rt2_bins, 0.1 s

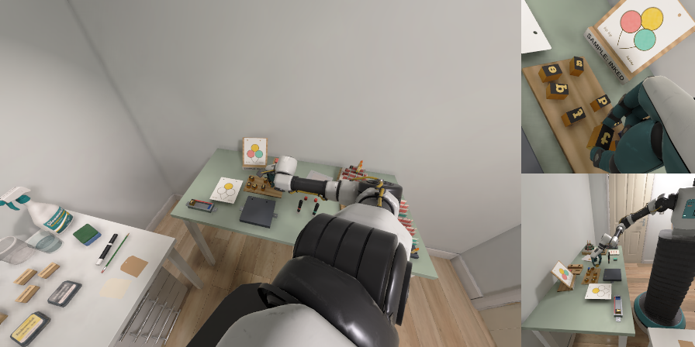R 378 -565 888, 0 0 -100, 85 -53 1, 12, tips 15 26 124, 15 64 125, 7 44 67, -9 40 59, -21 39 54. Base. Head -51 44. Camera 43 -70 1531, 45 -56 -70, -78 -63 0

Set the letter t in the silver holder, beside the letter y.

0 132 132 129 128 128 151 255 128 128 128 128 128 128 128 128 127 128 128 128 128 128 128 128 128 128 128 128
